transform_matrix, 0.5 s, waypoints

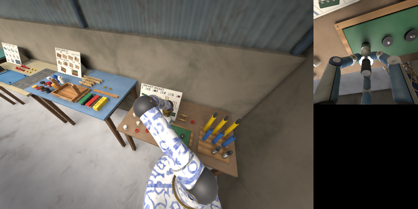R 493 90 121, -1 2 -100, -91 -42 1, 28, tips 0 -21 146, 21 7 146, -17 15 146. Base. Camera 19 153 917, 66 2 -75, 2 -100 0
matrix: 0.422 -0.906 -0.015 0.493 -0.906 -0.422 0.017 0.090 -0.021 0.006 -1.000 0.121; gripper: 0.028; thumb: 0.000 -0.021 0.146; index: 0.021 0.007 0.146; middle: -0.017 0.015 0.146
base: 0.000 0.000 0.000

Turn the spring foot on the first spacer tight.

matrix: 0.413 -0.911 -0.016 0.493 -0.911 -0.413 0.017 0.091 -0.022 0.007 -1.000 0.123; gripper: 0.036; thumb: 0.000 -0.027 0.146; index: 0.025 0.011 0.146; middle: -0.022 0.017 0.146
